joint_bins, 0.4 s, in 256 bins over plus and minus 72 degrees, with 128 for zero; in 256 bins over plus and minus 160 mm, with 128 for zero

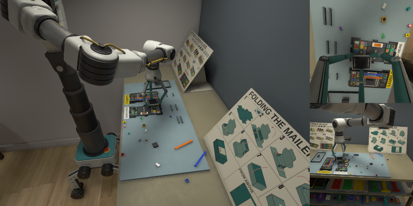R joints 65 45 -86 95 -108 80 76, 464 -160 53, -4 0 -100, -92 40 4, 62, tips 0 -36 199, 33 19 200, -33 19 199. Torso joints 522. Base. Camera 411 -925 633, 6 79 -61, 99 -11 -4

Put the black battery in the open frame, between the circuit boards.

124 136 127 140 122 125 140 69 128 128 128 128 128 128 128 128 128 128 128 128 128
